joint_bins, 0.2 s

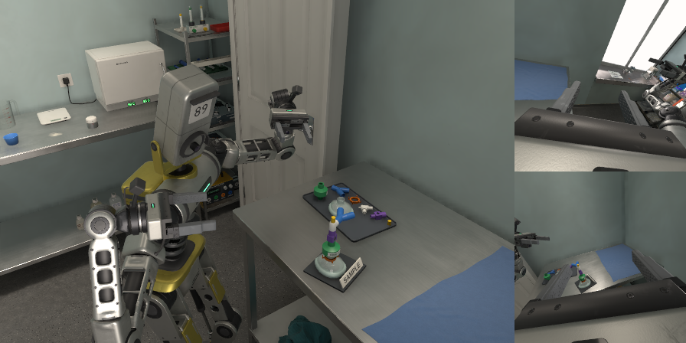R joints 28 65 62 135 -69 89 18, 257 -303 466, 85 52 -8, 52 -85 7, 110. L joints 68 48 -11 125 -79 71 19, 366 113 451, 42 -88 -21, -88 -45 14, 70. Torso joints 451. Base. Camera 581 -961 981, -26 82 -51, 96 28 -3

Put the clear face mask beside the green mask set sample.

128 128 128 128 128 128 128 255 105 151 138 131 133 137 127 104 128 128 128 128
